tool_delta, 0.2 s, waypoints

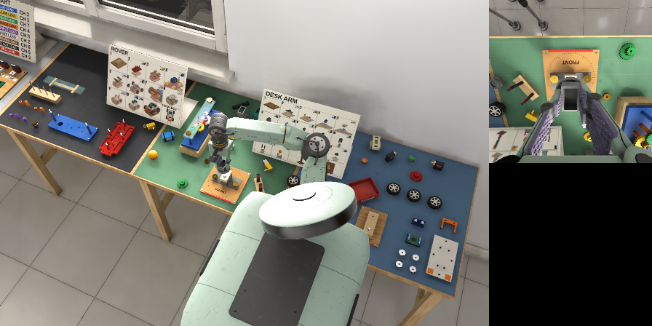R -137 1518 1064, 0 100 0, -91 0 42, 27. Base. Camera 1669, -3 82 57, 100 3 0

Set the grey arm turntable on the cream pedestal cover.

R499500526500500500489 B500500500
